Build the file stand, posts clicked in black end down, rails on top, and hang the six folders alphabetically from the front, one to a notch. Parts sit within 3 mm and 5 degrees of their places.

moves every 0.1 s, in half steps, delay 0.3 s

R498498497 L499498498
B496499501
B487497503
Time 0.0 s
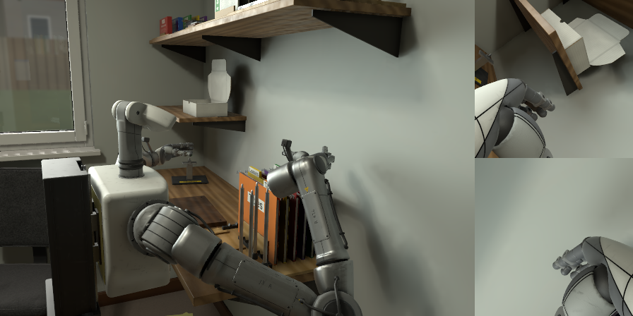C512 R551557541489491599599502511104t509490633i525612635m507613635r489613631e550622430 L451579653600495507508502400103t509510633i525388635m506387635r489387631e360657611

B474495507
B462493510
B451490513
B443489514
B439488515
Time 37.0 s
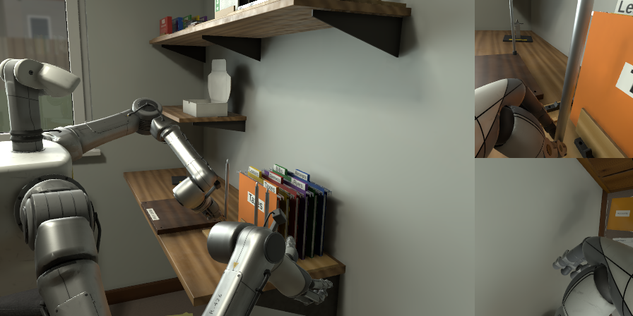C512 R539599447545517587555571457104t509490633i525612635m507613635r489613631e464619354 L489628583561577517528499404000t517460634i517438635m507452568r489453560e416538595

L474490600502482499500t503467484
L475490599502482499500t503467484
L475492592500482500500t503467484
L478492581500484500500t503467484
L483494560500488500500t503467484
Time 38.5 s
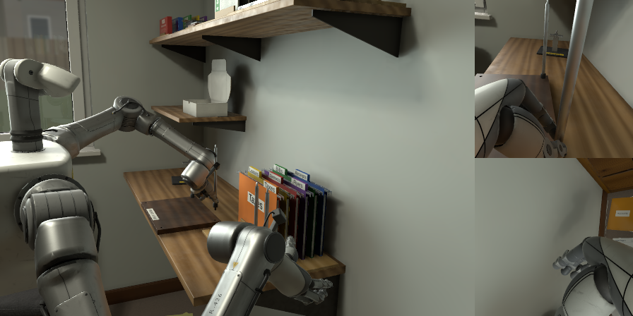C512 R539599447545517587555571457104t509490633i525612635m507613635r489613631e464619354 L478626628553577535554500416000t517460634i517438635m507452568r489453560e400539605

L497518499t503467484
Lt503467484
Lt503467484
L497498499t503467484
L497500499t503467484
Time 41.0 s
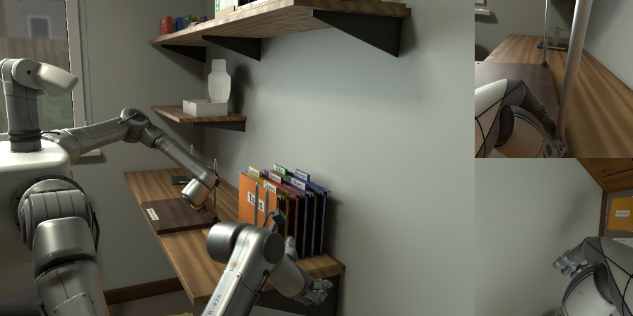C512 R539599447545517587555571457104t509490633i525612635m507613635r489613631e464619354 L478640627553576537554503416000t517459634i517438635m507452568r489453560e405548604

Lt504468484
L499502503500500500500t503475489i505526488
L497500502498500501500t501491497i502509497
L497502502t500501500i501500500
L497502499498502501500i500499500
Li499499500
Lt500500499
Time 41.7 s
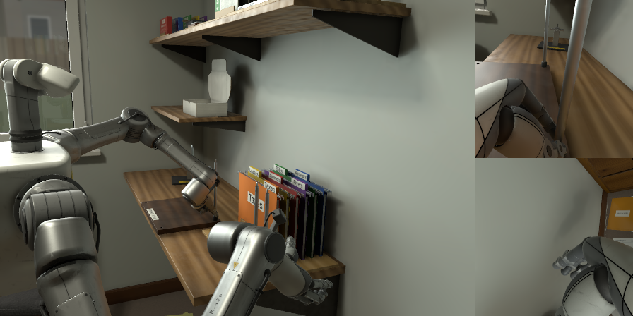C512 R539599447545517587555572457104t509490633i525612635m507613635r489613631e465619354 L478640627553577537554503416000t517460634i518437636m507452568r489453560e404548604

L494496499t500502500i500498500
L482486488t499508500i500494499m500501503r500501503
L473478470t498512500i499490499m500500505r500501506
L478476440500504500500t498509501i499493500m500503506r500501506
L495480414498508501500m500501507r500501506
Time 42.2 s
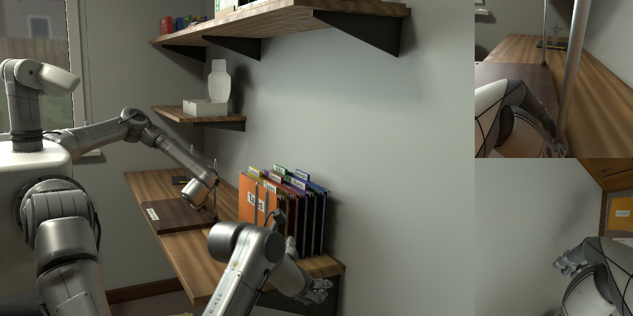C512 R539599447545518587555572457104t509490633i525612635m507613635r489613631e464619354 L477639626553577536553503415004t516463633i517433635m507452569r489453561e403547605

L518490403498512501500m500500506r500502505
L535502401498512501500r500502504
L542508401498512501500m499500502
L540506403497514502500m499500502
L537504402498514501500e560510457
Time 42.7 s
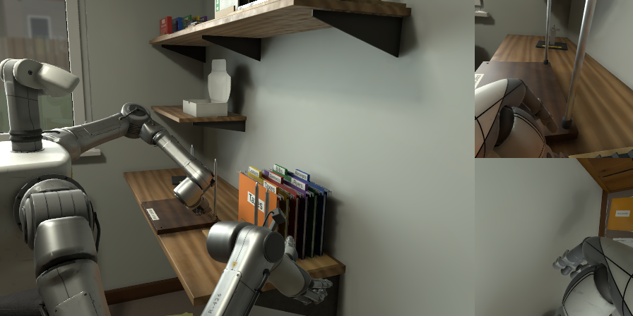C512 R539599447545517587555571457104t509490633i525612635m507613635r489613631e464619354 L478636605555577531547503412017t515473634i516426635m507453578r489456570e409544601

L537504402498514501500e561508451
L537502402499514498500
L537500402499514498500
L537498402499512498500
L537498402499512498500
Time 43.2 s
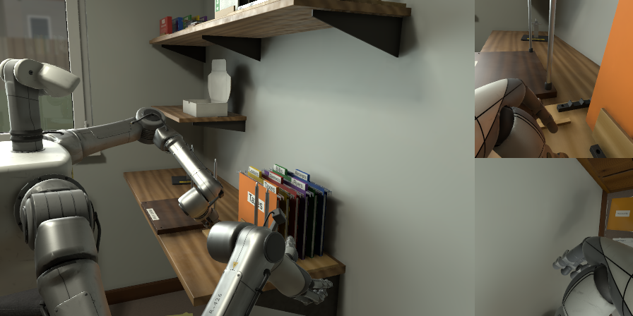C512 R539599447545517587555571457104t509490633i525612635m507613635r489613631e464619354 L488637581557579524537502407017t515473635i516426635m506453580r489457571e422546592

L535498401499514498500
L535498401499514498500
L535496401499512498500
L534496404498512497500
L533494410499512496500
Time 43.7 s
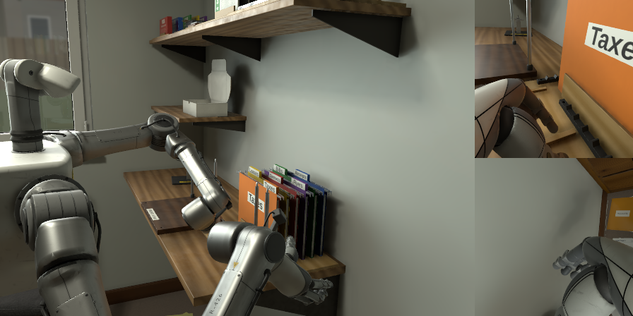C512 R539599447545517587555571457104t509490633i525612635m507613635r489613631e465619354 L500637551561578516524501403017t515473635i516426635m506453580r489457571e438550574

L527496419501512497500
L519496439499510498500
L512498460499506498500
L504498481
L499498496
